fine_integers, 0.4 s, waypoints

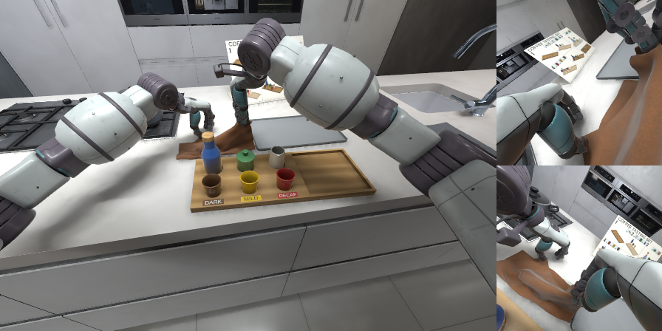R 816 20 1047, 0 -1 -100, 96 28 0, 0, tips 19 47 154, 31 58 153, 5 60 155. L 907 174 945, 13 -6 -99, -90 42 -14, 37, tips 21 -29 153, 30 -87 154, 6 -87 154. Base. Head 0 42. Camera 231 0 1361, 74 0 -67, 0 -100 0
81580,1966,104693,18823,25063,-139,0,1927,4675,15401,3074,5802,15341,509,6000,15479,90656,17358,94461,-16371,25830,-1805,3738,2118,-2930,15277,2992,-8666,15429,564,-8750,15434,0,0,0,-19,7316

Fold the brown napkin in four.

77867,2281,105077,18837,25054,-147,21,2470,7820,14139,2817,4153,14592,656,5081,14991,90654,17358,94288,-16360,25817,-1826,3919,2119,-2791,15382,2989,-8669,15426,567,-8753,15429,1,-11,0,-29,7313
